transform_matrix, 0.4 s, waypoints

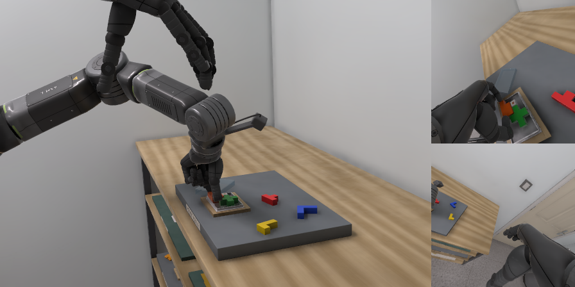R 508 -238 339, 0 0 -100, 100 0 0, 96, tips 15 -12 123, 21 106 124, 4 106 125, -13 107 122, -28 104 102. L 571 163 40, 3 1 -100, 24 -97 0, 21, tips 17 -22 107, 17 -70 108, 6 -45 63, -11 -42 56, -22 -41 51. Camera 562 -812 401, 2 97 -24, 100 -4 -6
right matrix: 0.000 1.000 -0.003 0.508 1.000 0.000 0.001 -0.238 0.001 -0.003 -1.000 0.339; gripper: 0.096; thumb: 0.015 -0.012 0.123; index: 0.021 0.106 0.124; middle: 0.004 0.106 0.125; ring: -0.013 0.107 0.122; little: -0.028 0.104 0.102
left matrix: 0.970 0.241 0.032 0.571 0.241 -0.970 0.012 0.163 0.034 -0.004 -0.999 0.040; gripper: 0.021; thumb: 0.017 -0.022 0.107; index: 0.017 -0.070 0.108; middle: 0.006 -0.045 0.063; ring: -0.011 -0.042 0.056; little: -0.022 -0.041 0.051

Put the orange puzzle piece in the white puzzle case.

right matrix: 0.000 1.000 -0.002 0.508 1.000 0.000 0.000 -0.238 0.000 -0.002 -1.000 0.339
left gripper: 0.023; thumb: 0.016 -0.020 0.107; index: 0.017 -0.071 0.108; middle: 0.006 -0.045 0.062; ring: -0.010 -0.041 0.056; little: -0.021 -0.041 0.051
